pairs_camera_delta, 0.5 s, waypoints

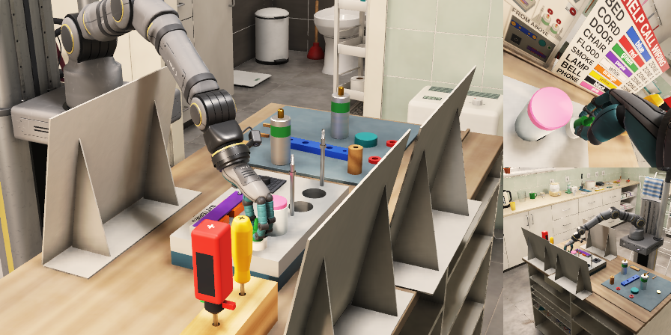R 10 105 1284, 4 93 37, 54 29 -79, 12, tips 12 26 104, 19 51 105, 2 51 104. Base. Camera 689, -1 -92 -39

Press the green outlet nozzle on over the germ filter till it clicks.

position x=-1 y=-2 z=-1 rotation rx=+0.5 ry=-0.1 rz=+0.3 grip=-12 thumb thumb_x=+4 thumb_y=+31 thumb_z=-15 index index_x=-2 index_y=-17 index_z=-7 middle middle_x=+2 middle_y=-15 middle_z=-7 | base forward=+0 left=+0 turn_left=+0.0
